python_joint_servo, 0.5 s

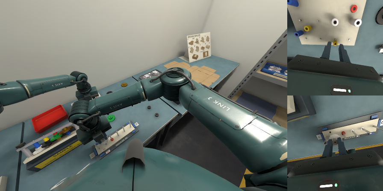R joints 86 -17 -103 83 -93 77 -113, 301 173 86, 0 0 -100, 56 -83 0, 18. L joints 85 41 -106 69 -87 71 -128, 553 300 51, 0 1 -100, 39 -92 -1, 26. Torso joints 430. Base. Camera 111 -6 541, 71 -5 -70, -7 -100 0
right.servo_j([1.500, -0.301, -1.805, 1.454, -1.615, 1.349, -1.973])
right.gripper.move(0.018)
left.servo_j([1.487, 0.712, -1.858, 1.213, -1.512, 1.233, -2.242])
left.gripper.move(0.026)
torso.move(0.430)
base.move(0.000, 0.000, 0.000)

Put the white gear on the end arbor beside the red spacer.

right.servo_j([1.447, -0.313, -1.861, 1.420, -1.654, 1.303, -1.978])
right.gripper.move(0.000)
left.servo_j([1.447, 0.706, -1.858, 1.196, -1.522, 1.188, -2.257])
